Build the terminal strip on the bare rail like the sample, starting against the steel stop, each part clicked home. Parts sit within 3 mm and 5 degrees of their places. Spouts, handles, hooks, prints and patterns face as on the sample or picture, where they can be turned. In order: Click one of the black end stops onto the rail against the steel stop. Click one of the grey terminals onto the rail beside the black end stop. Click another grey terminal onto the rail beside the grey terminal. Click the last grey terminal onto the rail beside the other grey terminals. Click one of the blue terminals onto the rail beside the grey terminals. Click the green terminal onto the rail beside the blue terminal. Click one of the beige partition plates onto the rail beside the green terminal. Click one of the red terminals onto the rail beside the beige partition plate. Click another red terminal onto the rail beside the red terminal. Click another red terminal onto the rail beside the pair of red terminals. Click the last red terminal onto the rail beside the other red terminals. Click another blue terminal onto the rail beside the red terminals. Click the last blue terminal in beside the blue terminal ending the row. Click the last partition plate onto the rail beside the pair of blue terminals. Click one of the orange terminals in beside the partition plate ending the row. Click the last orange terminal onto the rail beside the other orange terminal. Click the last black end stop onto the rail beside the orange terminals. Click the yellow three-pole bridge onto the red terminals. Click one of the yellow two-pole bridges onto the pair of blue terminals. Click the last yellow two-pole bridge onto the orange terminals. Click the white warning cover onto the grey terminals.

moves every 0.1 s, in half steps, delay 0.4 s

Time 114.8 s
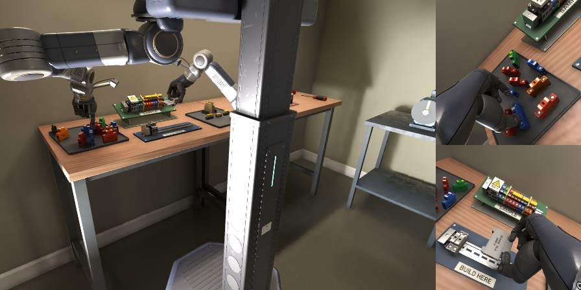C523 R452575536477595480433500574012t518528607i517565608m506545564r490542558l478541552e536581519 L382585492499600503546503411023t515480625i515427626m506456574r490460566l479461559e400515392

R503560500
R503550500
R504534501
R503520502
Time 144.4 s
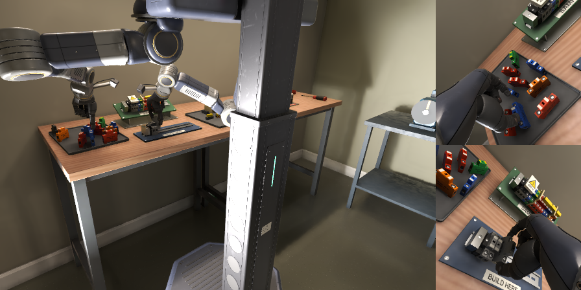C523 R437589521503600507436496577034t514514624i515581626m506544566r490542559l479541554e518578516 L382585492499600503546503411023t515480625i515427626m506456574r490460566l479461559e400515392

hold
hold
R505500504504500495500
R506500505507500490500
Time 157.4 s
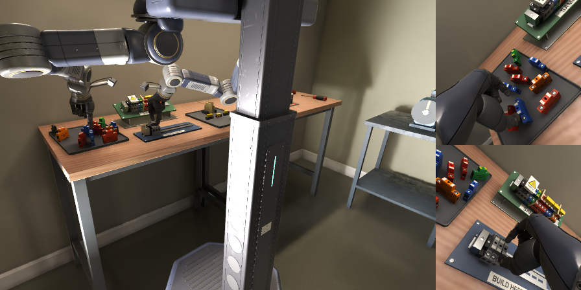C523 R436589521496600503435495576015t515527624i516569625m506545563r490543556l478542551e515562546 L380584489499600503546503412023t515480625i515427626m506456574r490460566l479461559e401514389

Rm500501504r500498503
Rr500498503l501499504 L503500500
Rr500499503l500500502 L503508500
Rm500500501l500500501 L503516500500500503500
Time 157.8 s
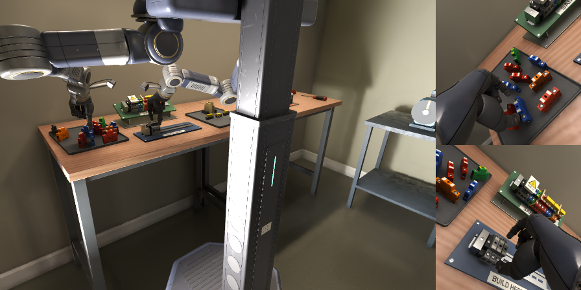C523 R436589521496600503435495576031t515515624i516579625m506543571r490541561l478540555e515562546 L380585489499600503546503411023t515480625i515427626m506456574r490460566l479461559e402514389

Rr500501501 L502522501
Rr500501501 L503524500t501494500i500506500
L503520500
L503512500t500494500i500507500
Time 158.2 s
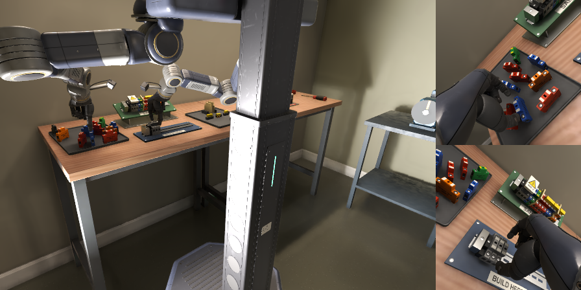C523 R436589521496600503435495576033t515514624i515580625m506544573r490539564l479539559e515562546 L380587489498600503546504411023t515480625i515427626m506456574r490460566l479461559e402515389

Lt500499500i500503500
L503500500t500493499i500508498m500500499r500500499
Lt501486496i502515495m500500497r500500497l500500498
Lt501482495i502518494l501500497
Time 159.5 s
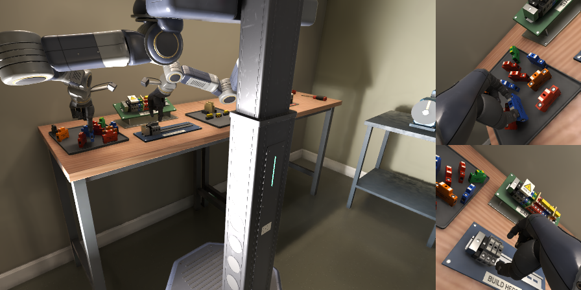C523 R436585521496600503435495576033t515514624i515580625m506544574r490540566l479539560e514561547 L380588489498600503546504411011t515472624i515436625m506456569r490460561l479460555e402515389

R558500589e594504511 L584476548500492500500t501493498i501506498m500500501r500499500
R558502589500496500500e593502503 L590492553500490500500t501492498i501508498l500499500
R558500589501496498500e590498498 L593498553500488500500m500500498r500499499l500500499
R560500590501496498500e585494494 L593498553500486500500t501488498i502512497r500499498
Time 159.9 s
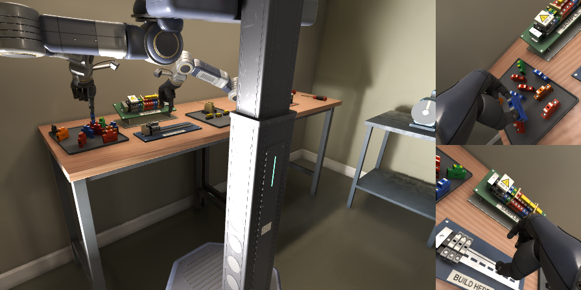C523 R447579538496600503435495576033t515514624i515580625m506544574r490540566l479539560e528561553 L386568492497600503547504412012t515473624i515436625m506456565r490459558l479460553e401503390

R560498590500494500500e579492492 L593498553500486500500t501485496i502515495m500499498l500500498
R560498590500494500500e570492490 L593500553500486500500i502514496
R558498589e560488490 L593502553500488500500t501489497i502511497m500499499r499500499l500499499
R558500589500496500500e553484493 L591508552500490500500t500491498i501509498m500500499
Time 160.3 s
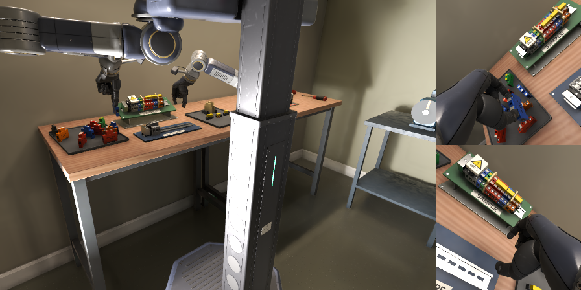C523 R459579558497600502432496573033t515514624i515580625m506544574r490540566l479539560e549561554 L404566503497600503553504415012t515472624i515436625m506456566r490458558l478459553e392505406

R558500589e546484495 L583524546500494500500t500493498i501507498
R556498588502496501500e538484496 L569542537498496499500t500495499i500506499m500501501r500500501l501500501
R553500583e530482497 L543560523t501496499i501505499m500501503r500501502l501501502
R549504575501498498500 L520572507t500496499i500504499m500501504r500501503
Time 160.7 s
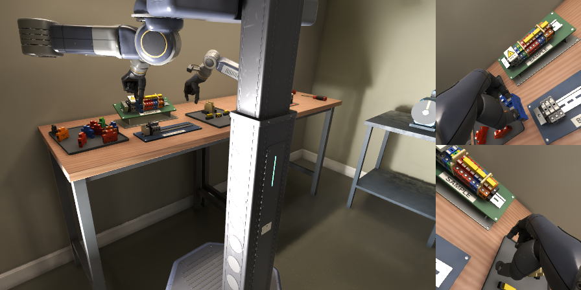C523 R472579578497600502430496571033t515514624i515580625m506544574r490540566l479539560e564559552 L424566515497600503561504421012t515472624i515436625m506455564r490457557l478459551e387509436

R540510560 L506568499503500500500t500497500m500500504r500501503l501501503
R530514543 L501554496t500498500i501503499m500500503r500501503e504526501
R518516523 L498536496m500500503l500501502
R507514508 L500522497r500501502l500501502
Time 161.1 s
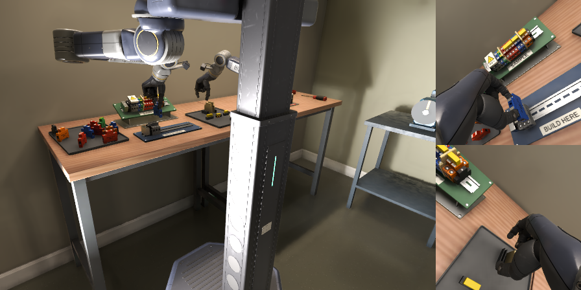C523 R484579597497600502428496569033t515514624i515580625m506544574r490540566l479539560e574555551 L439575524497600502564503423012t515472624i515435626m506456564r490458558l478459552e392515459

R500508500 Lt500496499m500500502
Lt500493499i500506499m500499500r500499500l501500500
Lt500492498i500507498m500500498r500499498l501499498
Lt501492498i501508498m500500497r500500497
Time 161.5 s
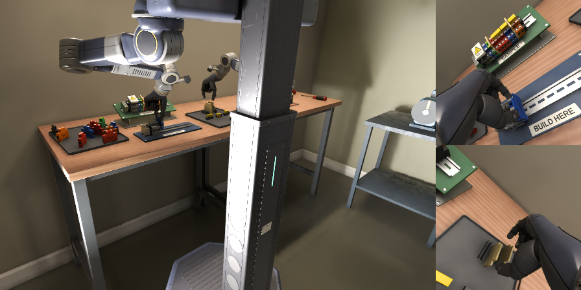C523 R491582608497600502427497568033t515514624i515580625m506544574r490540566l479539560e576554551 L439587524497600503564504423013t515473625i516435625m506456568r490459561l479460555e393522460

Lt501494498i501507498m500500497r500500497l500499498
Lt501495499i501505499
R499498494 L500500497r500499500
R499496494 L498500496t501492498i501507498
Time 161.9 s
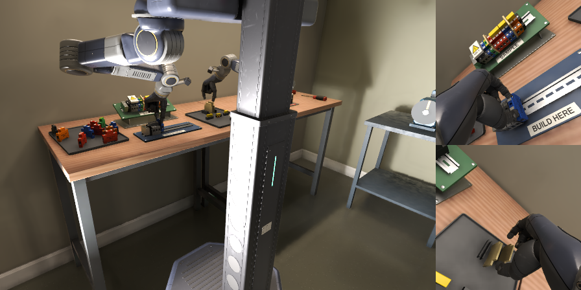C523 R491583608497600502427497568033t515514624i515580625m506544574r490540566l479539560e576555550 L439588524497600503564504423012t515472625i515435625m506456569r490459561l479460556e393522460

Li501508498m500500499r500499499l500500499
hold
R500498497 Lr500500498l500499499
Lt501491498i501509498m500499498r500500498l500499499
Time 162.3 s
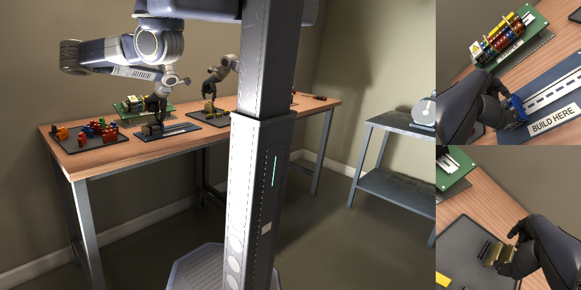C523 R491583608497600502427497568033t515514624i515580625m506544574r490540566l479539560e576555550 L439588524497600503564504423012t515473624i515436625m506456566r490459559l478459554e393522460

L500500497r500499498
L498502496500498500500l500500499
L496504495500496500500t501492498i501508498
L496504495t501494499i501506499m500500501l501500500
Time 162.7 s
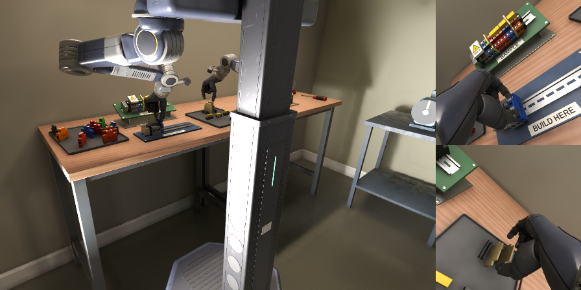C523 R491583608497600502427497569033t515514624i515580625m506544574r490540566l479539560e576555550 L439588524497600503564504423012t515472624i516436625m507456565r490458558l478459553e393522460

L498506496t500495499i500505499m500501502r500501502l501500501
L500510497t500496500i500504499m500501503r500501503l501501502
L500514497t500497500i500504499m500501503r500501503l501501503
L500520497i500503499m500500504r500501503
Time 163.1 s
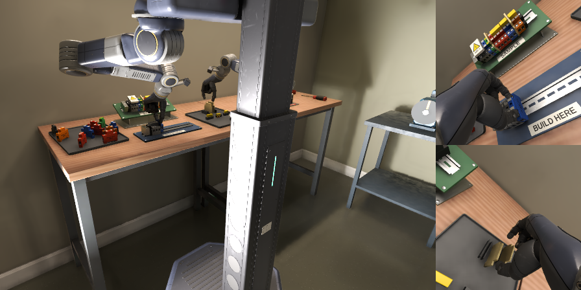C523 R491583608497600502427497568033t515514624i515580625m506544574r490540566l479539560e576555550 L438589523497600503565504424012t515472624i515436626m507455563r490457556l478459551e393523459

L498528496t500497499i500502499r500501503l500501503
L497536498m500500503r500501503e503512502
L497542498497500500500t501497500i501505499
L494542498t502492499i501511498
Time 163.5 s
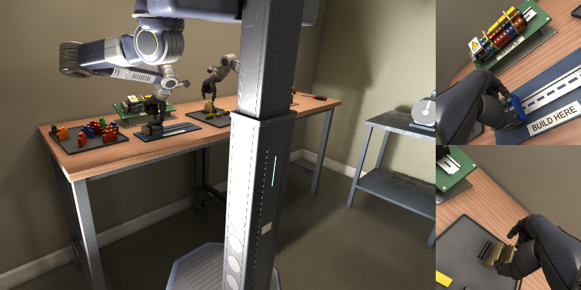C523 R491583608497600502427497568033t515514624i515580625m506544574r490540566l479539560e576555550 L439591523497600503565504424012t515473625i515436625m507456567r490458559l479460554e393524459

L494532498t503485497i503517495m500500498r500499498l501499498
L495516496t504479495i504522493m500500497r500500497
L495504496i504522492m500500497r500500497l501499498
L497494498m500500497r500500497l500500498
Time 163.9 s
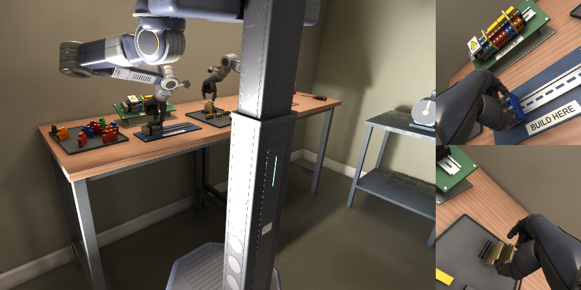C523 R491583607497600502427496568033t515514624i515580625m506544574r490540566l479539560e575555550 L439591523498600503565504424012t513472623i515434625m507456570r490459563l478461556e393524459

L500490497t502480494i503519493m500500497l500500498
Lt501483495i502515495r500499497l500500498
Lt501487497i501512497m500499498l500499498
Lt500489497i500509497r499499498
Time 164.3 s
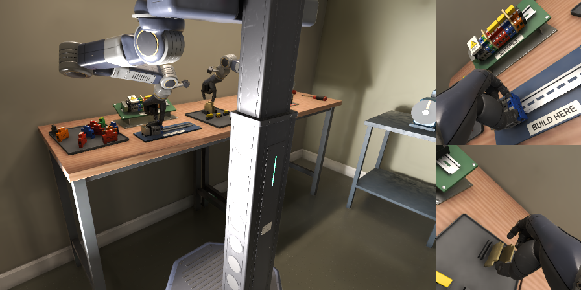C523 R490584608497600502427497569033t515514624i515580625m506544574r490540566l479539560e575555550 L438591523498600501565503424011t515472624i516437625m507456567r490459560l479459554e393524459

Lt500492498i500507498m500499499
L500494497t500496499i500504499
L500492497t501500500i501500500m500501501r501500501l500501501e499490502
L500492497t500501500i501499500
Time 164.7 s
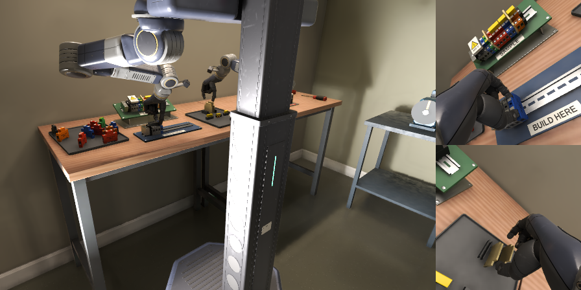C523 R491583608497600502427497569033t515514624i515580625m506544574r490540566l479539560e576555550 L438590523497600502565503424011t515472624i516436626m507456564r490458557l478459552e393524459

L500492497t500502500i501497500
L500486497t500503500i500496500
L500474497t500506500i500493500m500500503r499501502l501500502
L485468494500502500500t500504500i499495500m500500506r500503503l500500503
L461468488500504500500m500500506r500501506l500501503e481466456
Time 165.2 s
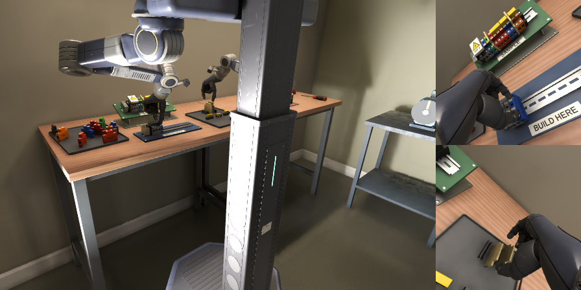C523 R491583608497600502427497568033t515514624i515580625m506544574r490540566l479539560e576555550 L438589523497600502565504424014t515474625i516435626m507456564r491458557l478459552e393523459

R500498497 L435474483501508498500i499499500m499500506e473458419
L411484478501514498500l500500502e476456392
L397494477500522500500m500500503r499500502l500500502e485454381
L393498482500528500500r499500502e496450386
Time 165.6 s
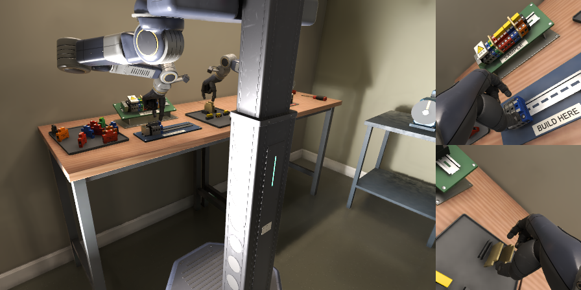C523 R491583608497600502427497568033t515514624i515580625m506544574r490540566l479539560e576555550 L437584523497600502565504424021t515479624i516428626m507457567r490459559l478460554e392520457

L396500494500532500500l501500502e504448418
L398500508500534500500r500500502
L406498522501532498500
L416496532501530498500l500500501
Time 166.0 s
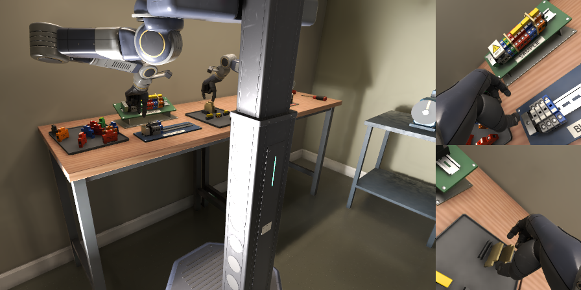C523 R490583608497600502427497568033t515514624i515580625m506544574r490540566l479539560e576555550 L419581519497600502556504418022t515479624i515427626m506457573r490459564l478460557e387510436

L423496539502528501500
L423498545502524501500l500501501
L425504543502520501500
L438510536500516500500
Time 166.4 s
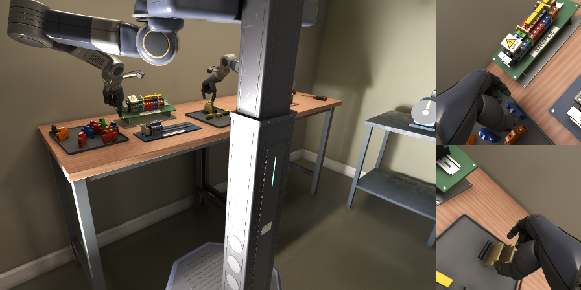C523 R490583608497600502427497569033t515514624i515580625m506544574r490540566l479539560e575555550 L396581520499600502535503407022t515479624i515427626m507457574r490459566l479460558e388499425

L455516523500512500500
L476518512
L492514504e500516510
L500506500e500500507
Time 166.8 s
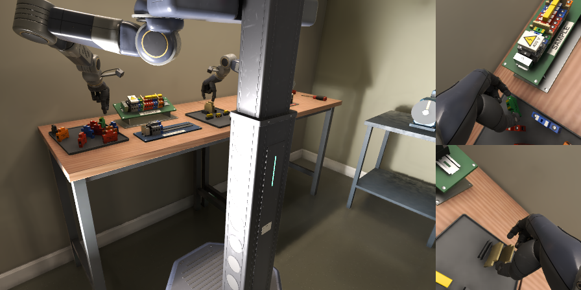C523 R490583608497600502427497568033t515514624i515580625m506544574r490540566l479539560e576555550 L379581530499600503518503402022t515479624i515427626m507457574r490460566l478461560e387500430

hold
L501500498
hold
L501502498
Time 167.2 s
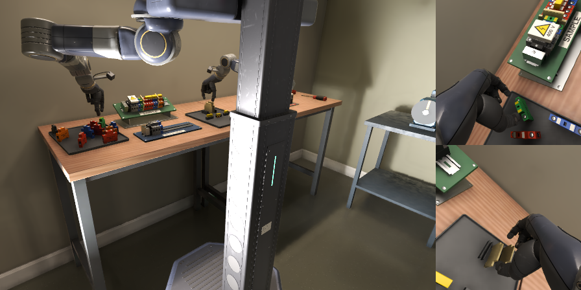C523 R490583608497600502427497568033t515514624i515580625m506544574r490540566l479539560e576555550 L372585534499600503513503401022t515479624i515427626m507457574r490460566l478461560e387509433

L502508497
L502516497501500498500
L502524497
L501526498t500495500i500506500
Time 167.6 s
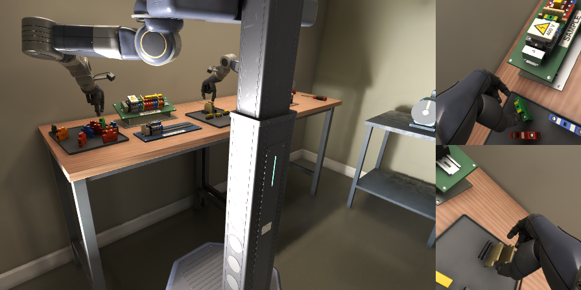C523 R490583608497600502427497568033t515514624i515580625m506544574r490540566l479539560e576555550 L372585534499600503513503401022t515479624i515427626m507457574r490460566l478461560e387509434

L501522498
L501514498t500495500i500506500
Lt500495500i500504500
Lt500495499i500507498r500500499
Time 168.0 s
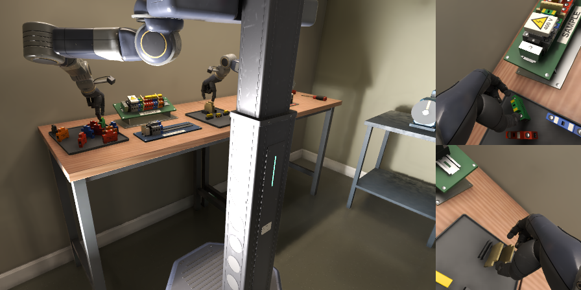C523 R490583608497600502427497568033t515514624i515580625m506544574r490540566l479539560e576555550 L372589534500600503513503401022t515479624i515427626m507457574r490460566l478461560e387512434

Lt501487497i502514496m500500497r500500497l501499498
Lt502482494i503519493
Lt501484495i502515495m500500497r500500497l501500497
Lt501485496m500500497r500500497l501500498e503526492
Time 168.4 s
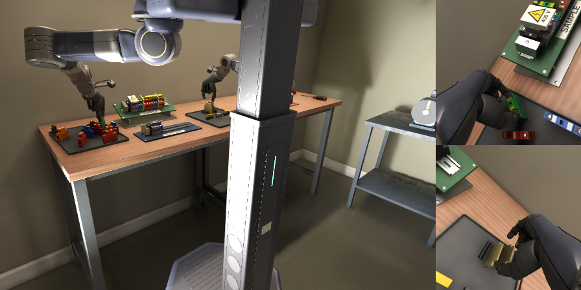C523 R490583608497600502427497568033t515514624i515580625m506544574r490540566l479539560e576555550 L372592534500600503513503401013t515473625i515434626m507457574r490460566l478461560e387514434

Lm500500497r500500497l500500498e506548485
Lt501484496m500500497r500500497l500500498e508556489
Lt501486496i502514496m500500497r500500497l500500498e512560491
Lt501487497i502513497m500500497l500499498e515562494
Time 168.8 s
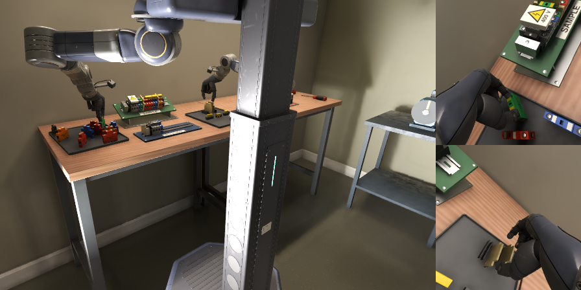C523 R490583608497600502427497568033t515514624i515580625m506544574r490540566l479539560e576555550 L372592534500600503513503401011t515472624i515436625m507457571r490460563l479461557e387514434

Lt501488497i502511497m500500497r500499497l500499498e518562496
L501496498t501490497i502510497m500500497l500499498e518554499
L503486500t500493498i501507498m500499498l500499498e510526500
L503470500t500495499i500505499r500499499
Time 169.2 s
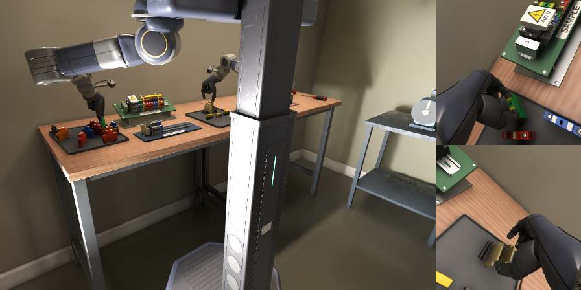C523 R490583608497600502427497568033t515514624i515580625m506544574r490540566l479539560e576555550 L372592534500600504513503401011t515472624i515436625m507456567r490460560l479460554e389526431

L501442498m500499501r500499500l500500501
L506422495t501492498i501507498l500500501
L522416487500498500500t500493498e488458486
L544424475500494500500t500495499i501506499e492460471
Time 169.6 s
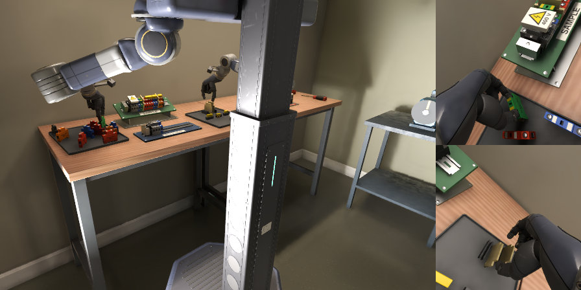C523 R490583608497600502427497568033t515514624i515580625m506544574r490540566l479539560e576555550 L372590534500600504513504401012t515473624i515436625m507456564r490459557l478459552e392536430

L567448461500490500500t501494499l501500500e498474456
L586474450500484500500t501489497i501511497e503484452
L594490448500478500500t501490498i501510497m500500499l500500499
L599496455500474500500t500492499i501508498r499499499
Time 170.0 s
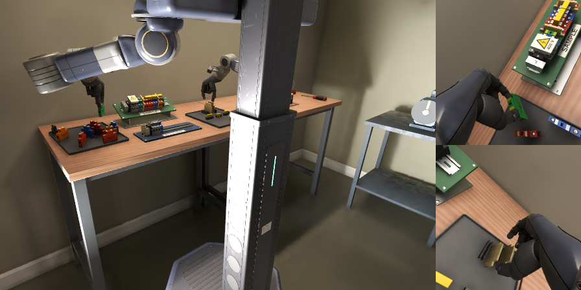C523 R490583608497600502427497568033t515514624i515580625m506544574r490540566l479539560e576555550 L375574532500600504514504401012t515473624i515436625m507455564r490458557l478459552e390529428

L605500467500470497500t500494499i501506498m499500500r499499500
L609502482500466497500t501495499i501505499m499501502r500500501l501500501
L610500500498466499500t501496499i501504499m500501503r500501502l501501502e490514580
L609498515500468500500i500503499m500501503r500501503l501501503e492510614
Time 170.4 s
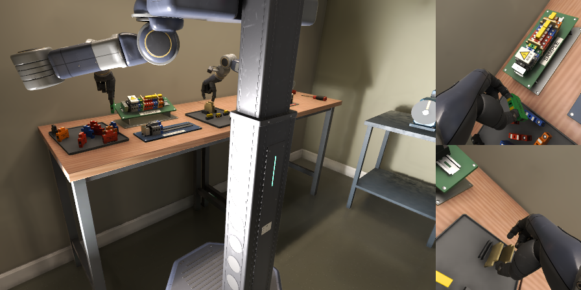C523 R490583607497600502427497568033t515514624i515580625m506544574r490540566l479539560e576555550 L394569522498600504528504404012t515472624i515436625m507455564r490458557l478459552e390525418

L608498524500472500500t500497499m500500503r500501503l500501503e502512634
L602502524500478500500i500503500m500500503r500501503e516514638
L589510522500484500500t500494499i501506499e526516618
L571522516498488499500t501490498i502511498m500499500r500500499l501500499e531520589
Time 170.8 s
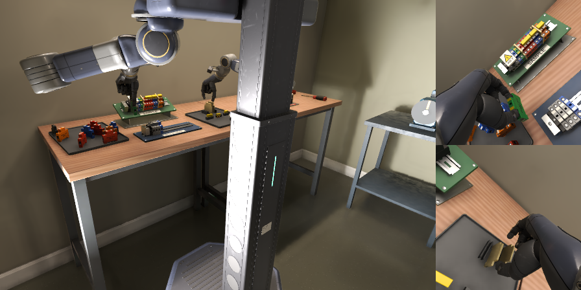C523 R490583608497600502427497568033t515514624i515580625m506544574r490540566l479539560e575555550 L417569519498600503550504414012t515473624i515435626m506456566r490458559l479459553e390529425

L544544508t500491498m500500497r500500497l501499498e522524544
L519562502t500493499i501508498e512528507
L504564498t500495499i500506498m500500498r500499498e507528488
L500558497t500496499i500504498m500499500r500499500e504522485
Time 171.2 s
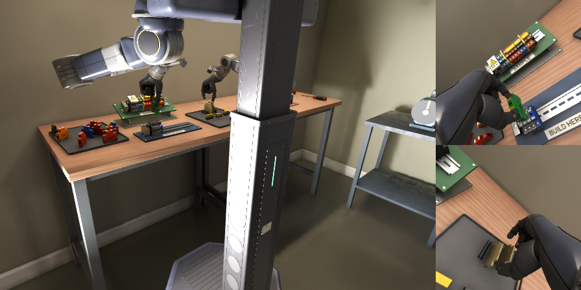C523 R491583608497600502427497568033t515514624i515580625m506544574r490540566l479539560e575555550 L438571525497600503563504422012t515472624i515435626m507457569r490459562l478460556e393532452

L500540497i500503499m500500502r500500501l500501501
L500522497t500497499m500500503r500501502l500501502
L500510497t501495499r500501502
Lt501494499i501506499r500500501
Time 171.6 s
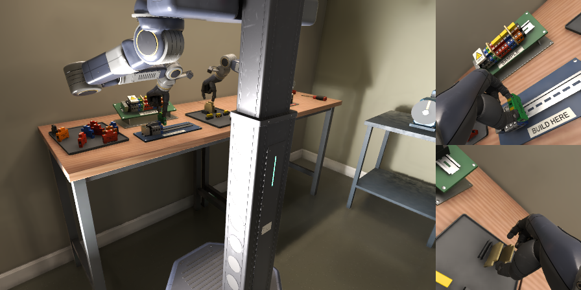C523 R490583608497600502427497568033t515514624i515580625m506544574r490540566l479539560e575555550 L442584526498600503564503423012t515473625i515436626m507456566r490459559l479459553e397537457

Lt501493499i501507499r500499500
Lt500494499m500500499r500499499l500499499
Lt500496499i501505499
L498498496502500501500t500497499l501500500
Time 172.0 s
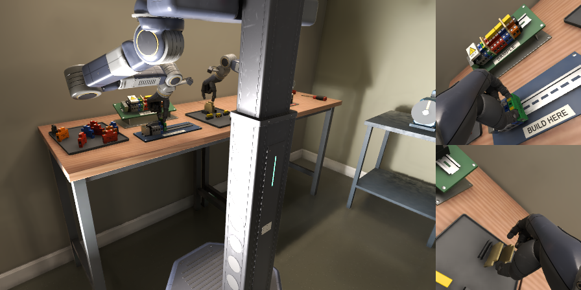C523 R491583608497600502427497568033t515514624i515580625m506544574r490540566l479539560e575555550 L442588526498600503564503423012t515473624i515435626m507456569r490459561l478460555e397540456

L496500495503500502500i500503499m500500501r500501501l501501501
L496504495t500497499m500500502r500501502l501501502
L498506496i500502499m500500503
L498508496t500498500r500500502
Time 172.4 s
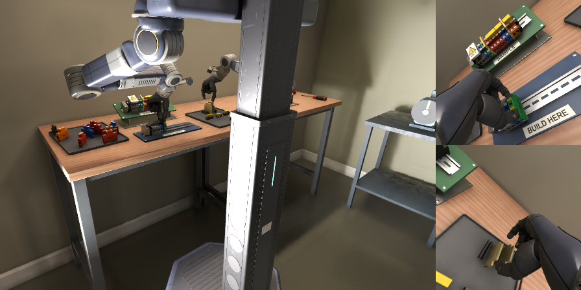C523 R491583608497600502427497568033t515514624i515580625m506544574r490540566l479539560e575555550 L441588526498600503564504423012t515473624i515435626m507456568r490458560l478459554e397540455

L500510497t500496499i500504499l500500501
L500516497t501491498i501508498m500500499r500500499l500500499
L500522497t501488497i502511497m500500497r500500497l500500498
L497532498t501487497i502512497
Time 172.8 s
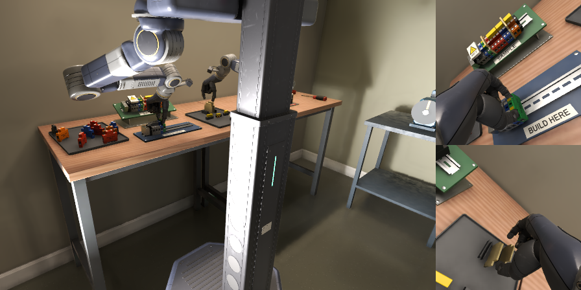C523 R491583608497600502427497568033t515514624i515580625m506544574r490540566l479539560e575555550 L441590525497600504564505423013t515473624i515435626m507456570r490459562l479461556e397540454

L497540498t501485496i502515495m500500497r500500497l501499498e502508497
L496542499t502482496i503519494m500500497r500500497l501499498
L496538499t502482496i503521493l500499498
L496524499t503480495i504522492m500500497r499499498l500500498
